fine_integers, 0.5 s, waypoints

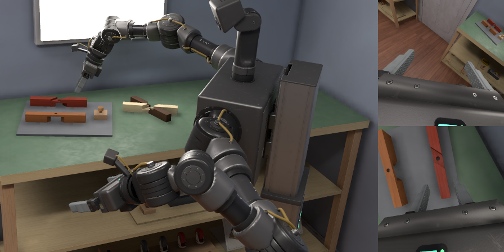R 765 -398 91, 41 18 -89, 40 -92 0, 52. L 254 539 271, 81 -32 -50, -32 -94 10, 110. Base. Camera -222 1559 983, 23 -87 -43, -95 -29 8
76460,-39821,9094,-29030,-6051,-6848,5184,25399,53860,27070,25035,-3357,14191,11000,0,0,0

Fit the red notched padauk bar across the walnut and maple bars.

77769,-39422,7546,-29017,-6091,-6869,5185,25360,53801,27117,25027,-3369,14199,11000,0,0,2
